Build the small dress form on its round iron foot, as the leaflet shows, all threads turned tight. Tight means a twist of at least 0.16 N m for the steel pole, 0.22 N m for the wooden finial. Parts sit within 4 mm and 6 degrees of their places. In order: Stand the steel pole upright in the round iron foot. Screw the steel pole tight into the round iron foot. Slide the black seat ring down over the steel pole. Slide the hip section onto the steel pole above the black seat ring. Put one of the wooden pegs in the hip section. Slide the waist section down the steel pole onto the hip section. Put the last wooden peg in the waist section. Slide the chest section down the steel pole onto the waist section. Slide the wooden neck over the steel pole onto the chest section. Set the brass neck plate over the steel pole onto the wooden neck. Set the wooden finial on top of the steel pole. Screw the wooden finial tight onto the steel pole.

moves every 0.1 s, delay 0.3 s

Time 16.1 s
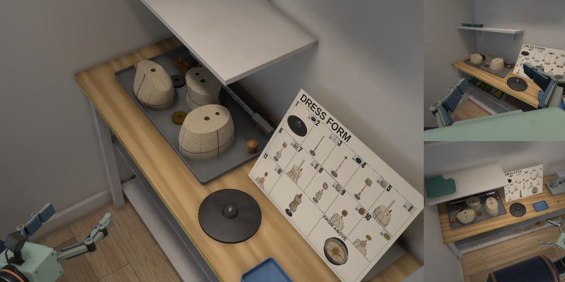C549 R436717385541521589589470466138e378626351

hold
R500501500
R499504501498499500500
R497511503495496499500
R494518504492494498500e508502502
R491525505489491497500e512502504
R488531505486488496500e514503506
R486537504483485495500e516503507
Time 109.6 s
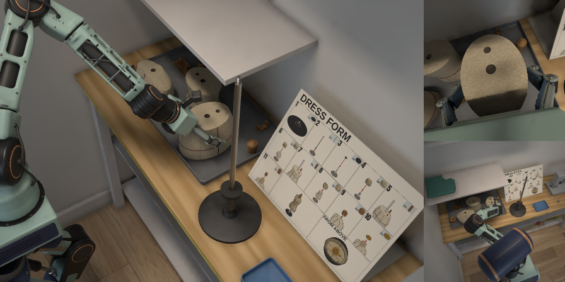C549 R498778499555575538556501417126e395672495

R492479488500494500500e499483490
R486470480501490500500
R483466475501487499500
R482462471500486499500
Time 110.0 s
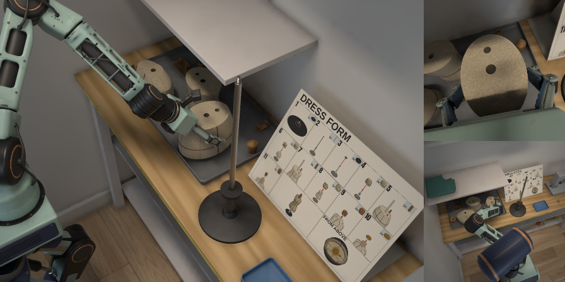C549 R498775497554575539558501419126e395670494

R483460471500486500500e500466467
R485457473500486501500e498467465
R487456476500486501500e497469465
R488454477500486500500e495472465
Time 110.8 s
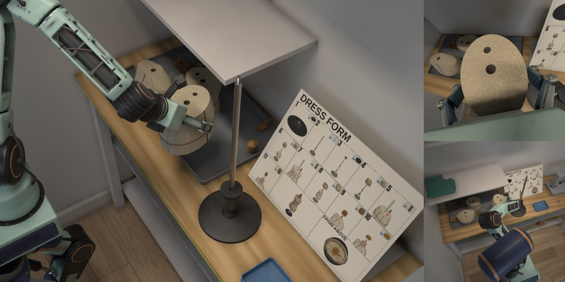C549 R485741475535574557585500448126e393644469

R491453476499487500500
R494453479500489500500
R498451481500491501500
R502450485499494501500
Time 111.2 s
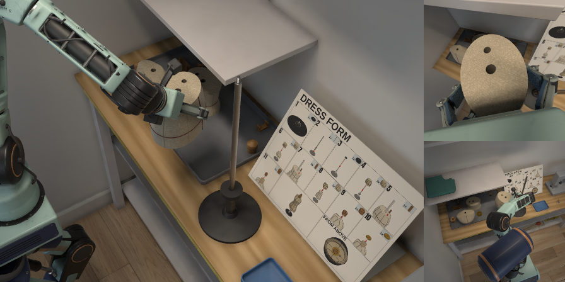C549 R480721464523575562594499466126e391637457

R507449488499496500500
R511448492499499500500
R514449494499501500500
R517449498499503500500
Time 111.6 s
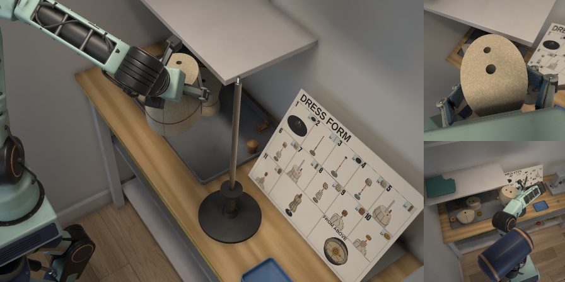C549 R480700456515576563597500477126e391634450

R519450500499505500500
R520452502499505500500
R520452501500506500500
R523454498500507499500
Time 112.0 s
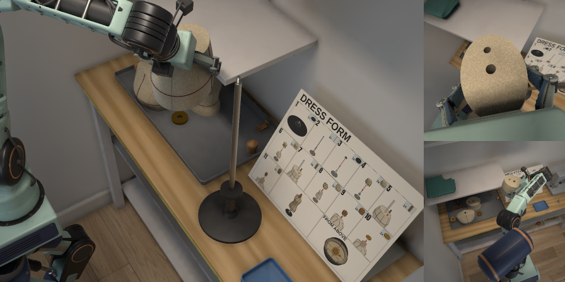C549 R486677454516578561597500474126e393632445

R525457494500507499500e527503489
R530469483502507499500e533505487
R534482470504507498500e533506483
R533495463505507497500e529507483
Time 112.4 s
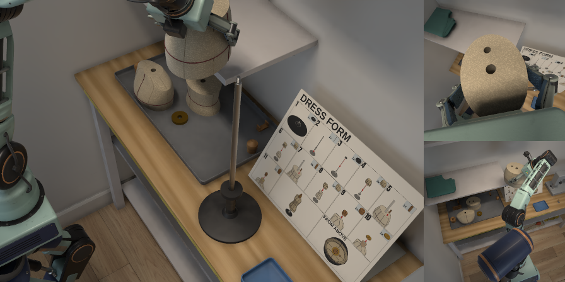C549 R495657454521579557594500465126e401632441

R528505464504506497500e521506484
R518510473503504498500e510502487
R508511483e502499493
R502508491
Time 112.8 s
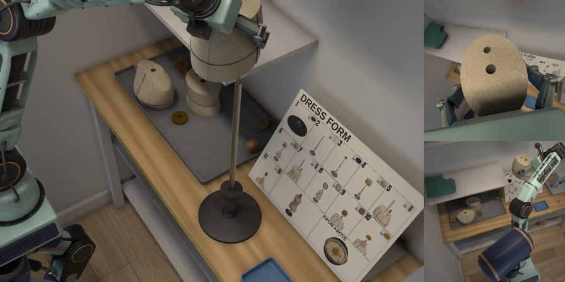C549 R509651442529576559590500456126e416635435

R500503497
hold
hold
hold
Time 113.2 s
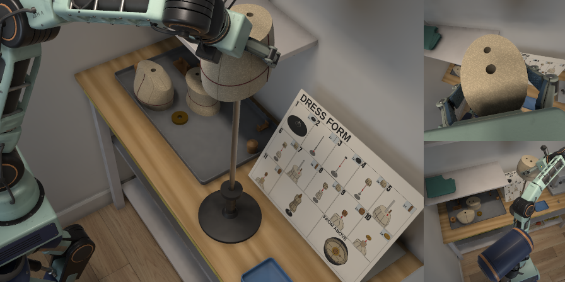C549 R513655436531574560589500454126e419636431

R500506500
R500513500
R500516500
R499518499500499500500
R499521500500497499500
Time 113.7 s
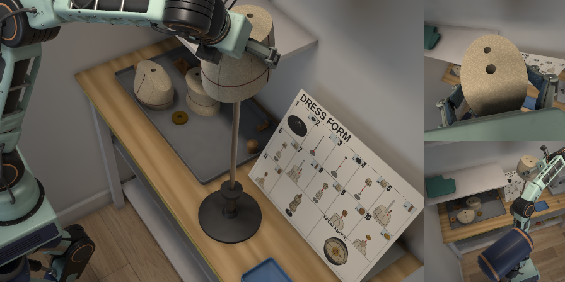C549 R513656435531574559589500454126e419636431

R499525500499495500500
R499531500499491500500
R499538499500487500500
R499541499500484500500e527514503
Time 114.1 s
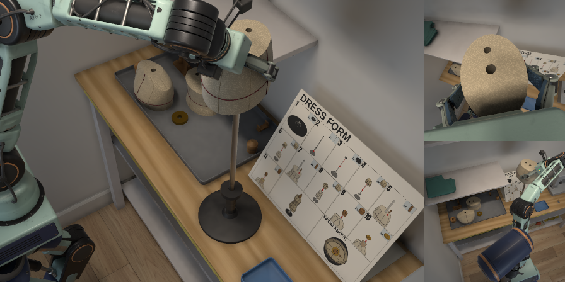C549 R513664436530574560590499456126e416635432

R499541499500483501500
R499542499499482501500
R499541499500482500500e524513492
R498541499500483500500e521512490
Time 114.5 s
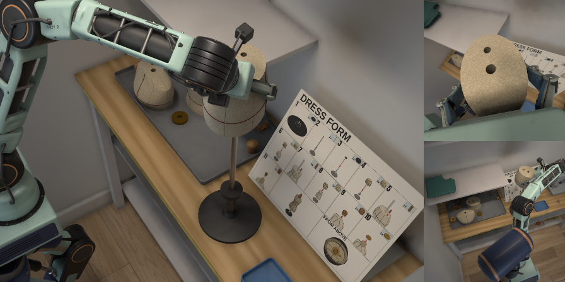C549 R513680436519574565596498474126e424638433

R498541499499483500500e521514490
R499541499499483500500e522516490
R499541499500483500500e522517490
R499540499500483500500e523519493
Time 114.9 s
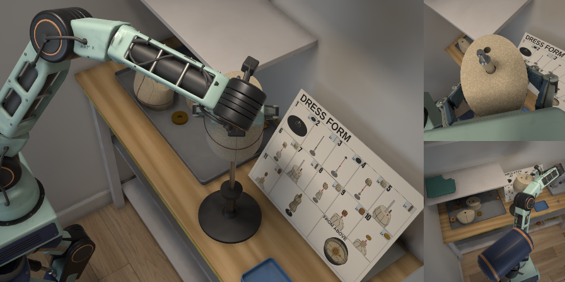C549 R512699435501574567600499500126e435645431

R499541499500483500500
R499541499500483500500
R499542499500483500500
R499542499499486499500
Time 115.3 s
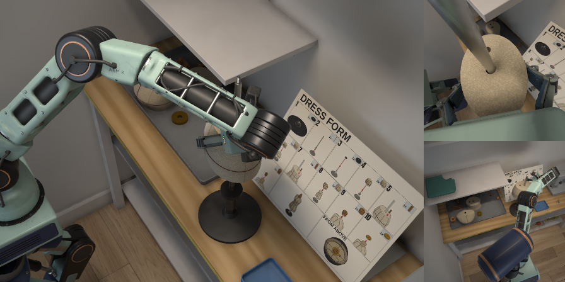C549 R512717435483575564596499527126e446653427

R499541499499489499500
R500534500500493500500
R500527499
R500519499
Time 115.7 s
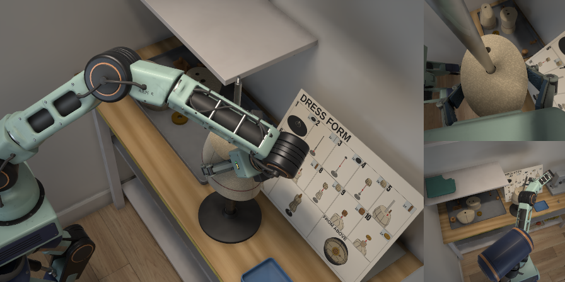C549 R512736435468575558587499550126e455664426

R500512500499500499500
R500505500
R500501500
hold
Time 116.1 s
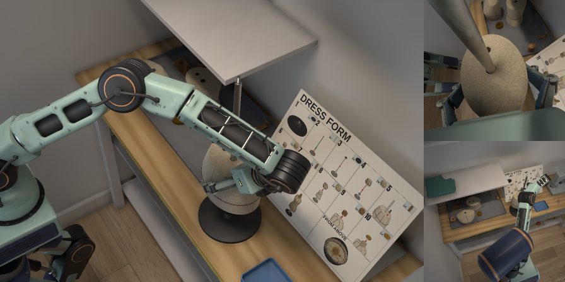C549 R512749435464575556583499555126e460671427

hold
R500501500500500500512
hold
hold
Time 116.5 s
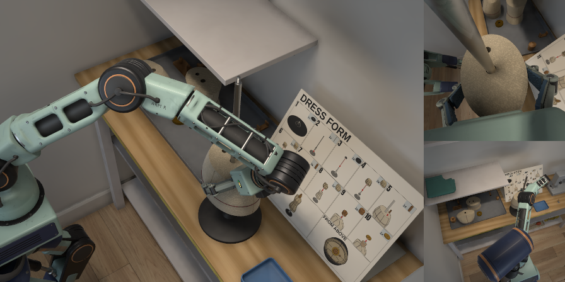C549 R512750435464576555583499556126e460671427

hold
R502494496
R507484489500501500500e502502494
R512471481500504498500
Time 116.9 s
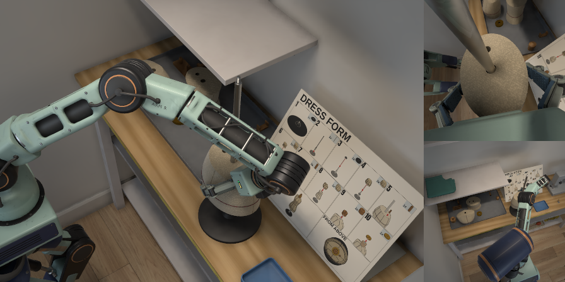C549 R512751435464575555583499556138e460671427

R516459476500508497500e493488476
R515451475500515495500e483475476
R509451478499521492500
R498457483499525491489
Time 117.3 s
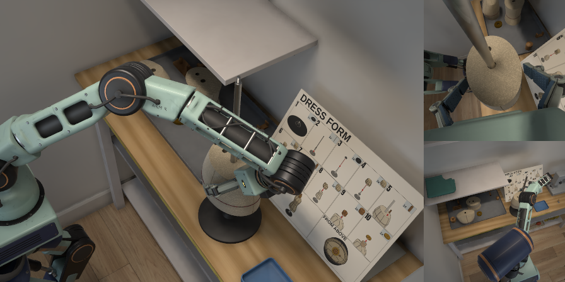C549 R515744430466576556584498554138e460670424

R487465486499526493500
R471476488499524497460
R452488491500517502460
R441501500502510506460
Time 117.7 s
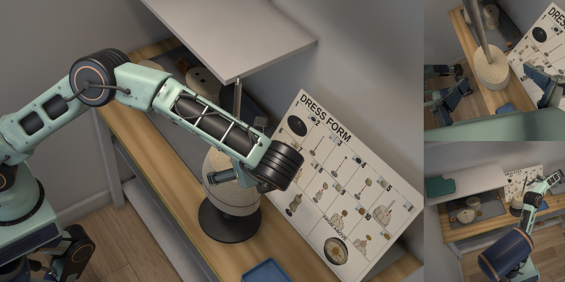C549 R519724421491579561596489527137e448655418

R442513515505503509460
R452521533506498509460
R464524547506496508460
R474524556506497505468
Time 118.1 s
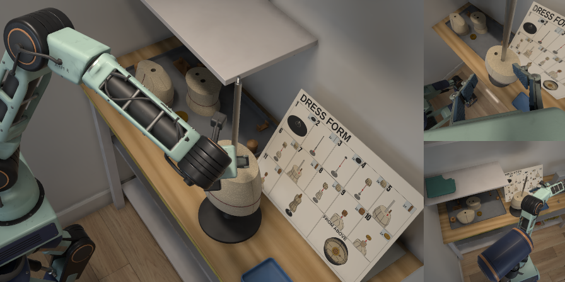C549 R500718417509578562599489499089e425638420

R481523560506498503500
R486521560506499502500
R489520562505500501500e499501515
R490519562504501500500
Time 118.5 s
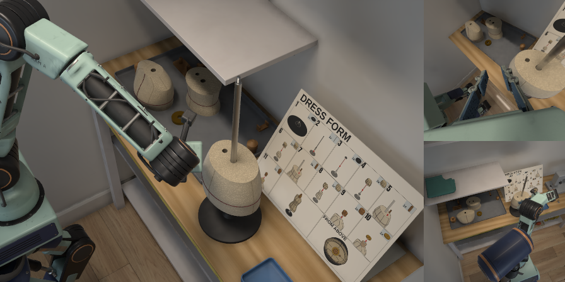C549 R483728436500572570600499501031e416634423

R490518563504501500500
R490517563504502500500
R489516563503504500500
R487514563501505500500
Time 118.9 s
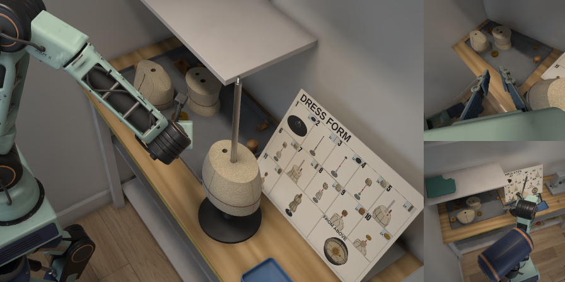C549 R477737463498566575600501501028e414634428

R485512562500506500500
R482510563498508500500
R478507561497510501500
R473505560495512502500
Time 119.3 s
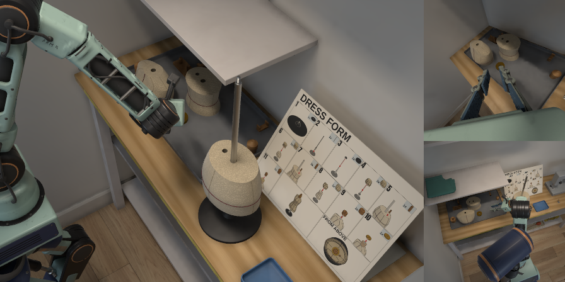C549 R472744490501563578600502497028e413634435

R469504558493513502500
R467502557493515502500
R466501556493517502500
R465501556493519502500
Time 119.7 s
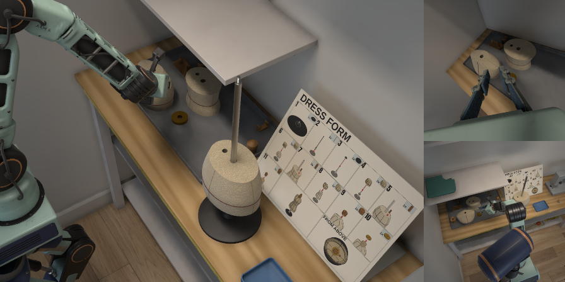C549 R462748517510567574598504483028e406633440

R467502557494520500500
R471505557496520499500e488515540
R478508555499520496500e489521546
R492511554502521494500e485528553
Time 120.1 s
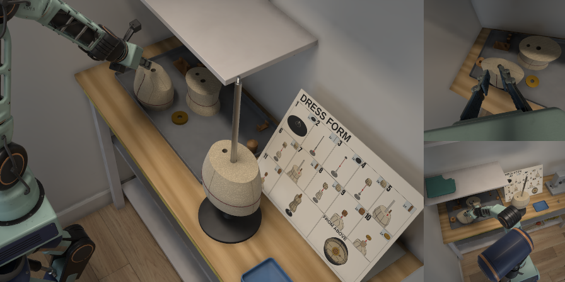C549 R446749541524575561591505459028e398633447

R502518557504523492500
R518523553505525490500
R535526542506525491500
R548526531506524494500
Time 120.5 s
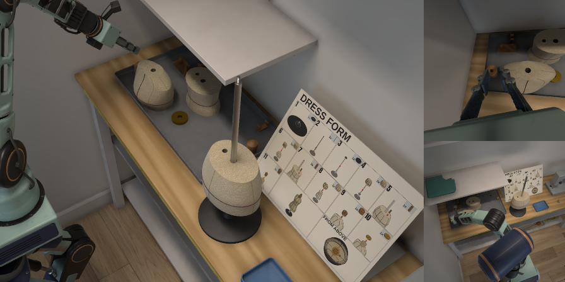C549 R437753564544576548574500433028e392642467

R556524518504522498500
R554520508502518501500
R542514503502513501500
R526509502502507501500
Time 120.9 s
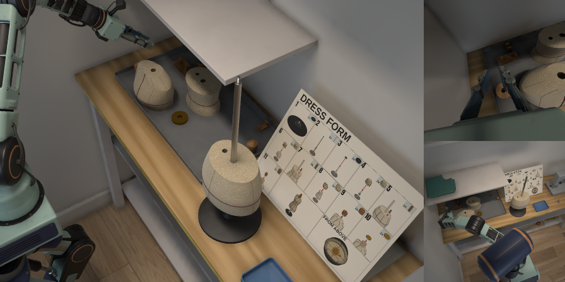C549 R449764583567568531543498410028e390666491

R513503501501503500500
R506500500
R502500500
hold
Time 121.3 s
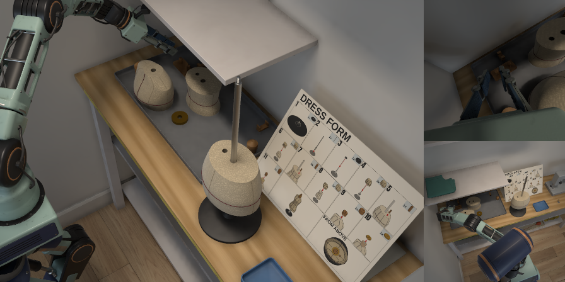C549 R466771585570569517523501403028e399680498

hold
hold
R504508501500502500500
R508517502500503500500
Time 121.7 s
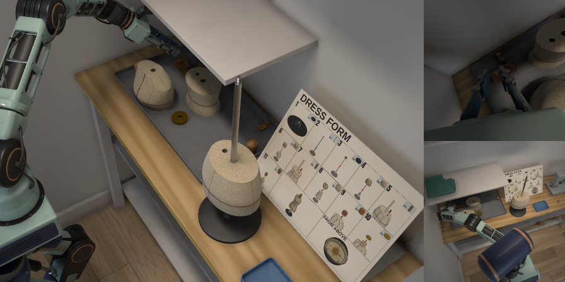C549 R468771585571569517522501403028e400681499

R509521502
R509518501500501499500
R507513501501501499500
R504511501
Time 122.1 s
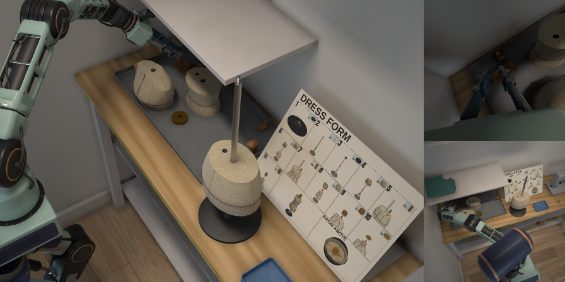C549 R470776586571569515520501402028e401685500

R502505501
hold
hold
R500500500500500500472
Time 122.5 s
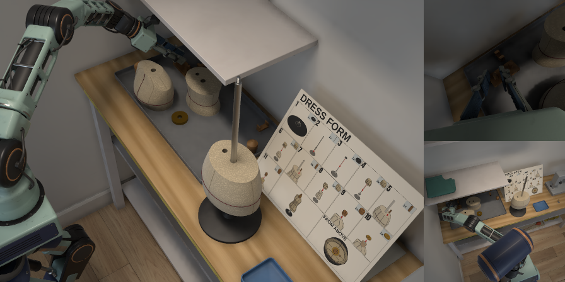C549 R472781586572568515519501402028e402691502

hold
hold
hold
hold
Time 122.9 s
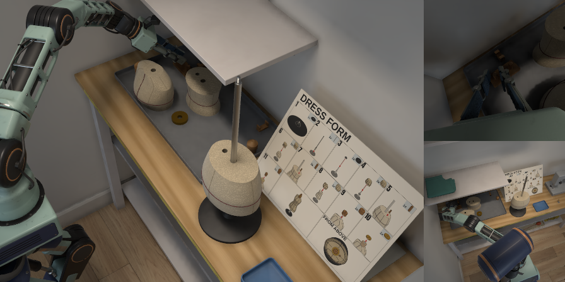C549 R473781586572568515519501402020e402691502

hold
R500499500
R500494500
R500490500
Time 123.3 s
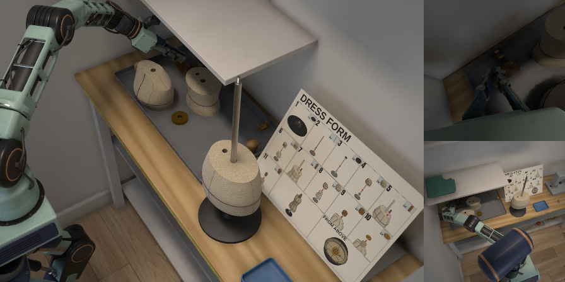C549 R473781586572568515519501402010e403691502

R500489500
R500490500
R500494500
hold
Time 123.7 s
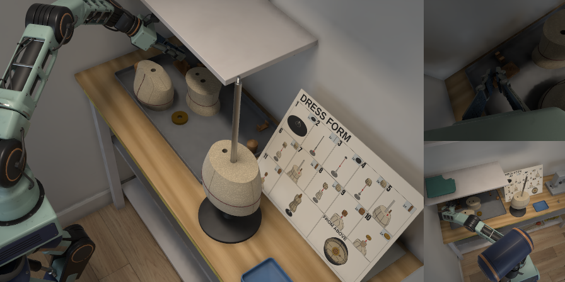C549 R472778586572568515519501402010e403690502

hold
R493491496500499499500
R485481491500497497500
R475472486501495495500e473461488
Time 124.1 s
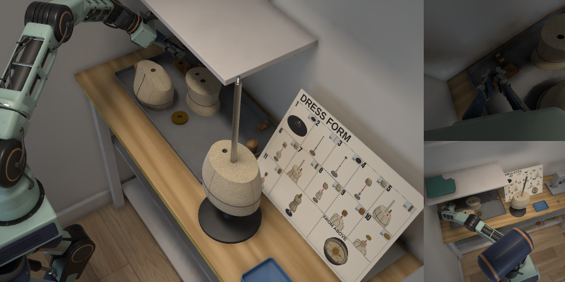C549 R472776586572568515519501402010e403688501

R468471481501494495500e467457483
R463469480500494496500e468459480
R461469480500495497500
R462469478500497497500
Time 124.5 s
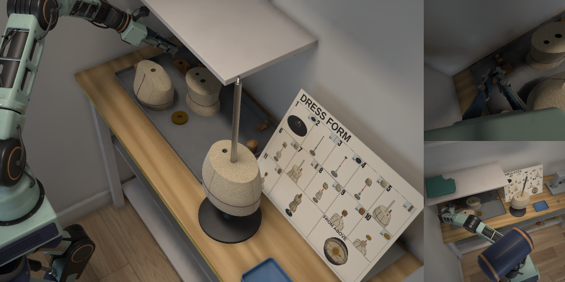C549 R465768582574564520525502403010e396678498

R467470474500499497500
R481473466500503498500
R497477458500508499500
R512483453499513501500
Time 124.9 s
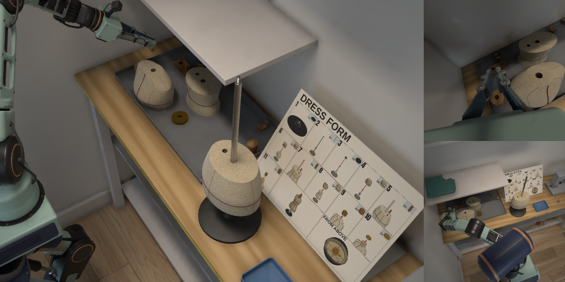C549 R448754572576560527532502405010e383660487

R522488452499515501500
R526491453499516501500
R526491453499516501500
R525491452499516501500
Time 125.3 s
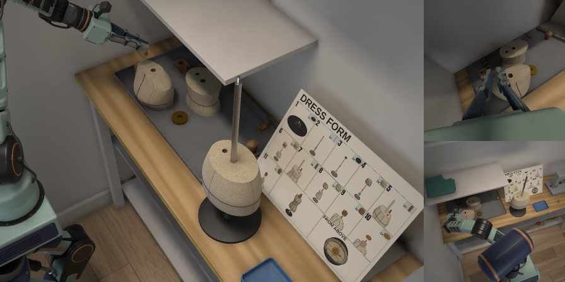C549 R448745553578559518520502402010e380649476

R524492452500516501500
R523492451500517501500
R522491451499517501500
R521491451499517501500
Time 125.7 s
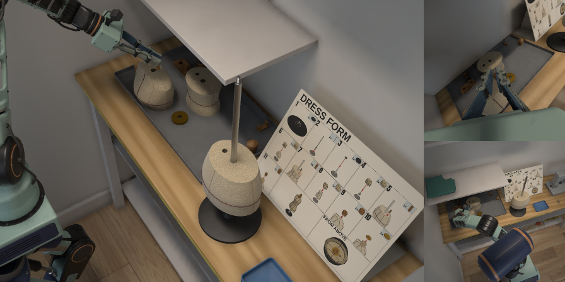C549 R459742533579561499498502400010e384644470

R519491451500517501500e505493489
R518491450500517501500
R517489451500517501500
R517489450500516501500
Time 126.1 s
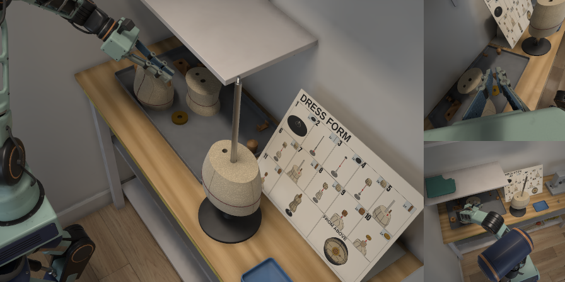C549 R469738511576562480473502404010e389640464

R517489450500516501500
R516488451500516501500
R517487452500515500500
R516486452500514500500
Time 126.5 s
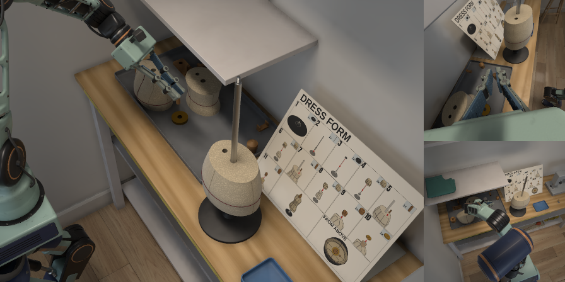C549 R477734489567564463450501413010e392637458

R517485451500513501500
R521484454501511501500
R526483460501507501500
R527483472501502502500
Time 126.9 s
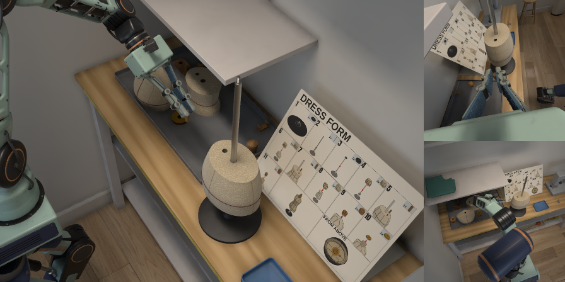C549 R484728468557565449432501426010e395635451

R526486482502498502500
R518495488502497501500
R510503492
R504504495
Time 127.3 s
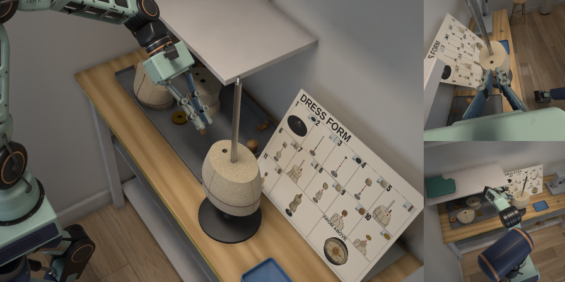C549 R496721453550568446427500432010e398633445

R501502498
R500501500500499500500
hold
hold
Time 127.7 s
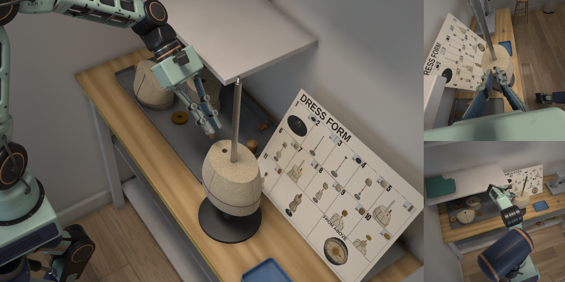C549 R500721450551569448428501431010e400632443

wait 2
R508500492
R515500485
R517501483
R515501486
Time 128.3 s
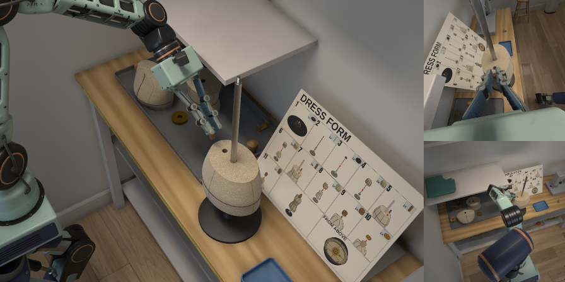C549 R500721450551569449429501430010e399632443

R509503490
R504504496
R500505499
R500506500
